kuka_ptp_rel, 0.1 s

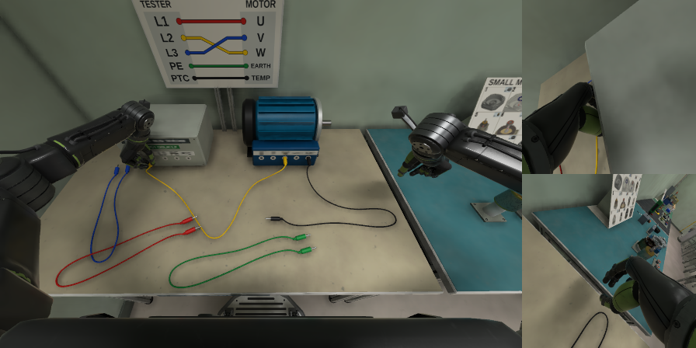R joints 75 72 -80 111 48 -97 111, 455 -438 142, 7 2 -100, 30 -95 0, 21, tips 15 29 124, 24 65 125, 7 65 125, -10 40 66, -22 39 60. L joints 75 45 -85 65 58 -93 122, 564 416 59, 7 -17 -98, 16 -97 18, 5, tips 13 -35 124, 24 -55 125, 2 -55 125, -10 -43 56, -22 -42 51. Torso joints 472. Base. Head 0 52. Camera 98 0 584, 62 0 -79, 0 -100 0

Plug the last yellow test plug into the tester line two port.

R: PTP_REL {A1 0.00, A2 -0.04, A3 0.00, A4 -0.05, A5 0.00, A6 0.00, A7 -0.01}
R: GRIP(21.0)
L: PTP_REL {A1 -0.04, A2 -0.22, A3 0.07, A4 -0.36, A5 -0.15, A6 0.28, A7 0.16}
L: GRIP(0.0)
L: SET_thumb({thumb_x -0.7, thumb_y 3.5, thumb_z 2.5})
L: SET_index({index_x 0.4, index_y -1.4, index_z 1.1})
L: SET_middle({middle_x 0.2, middle_y -2.0, middle_z 1.5})
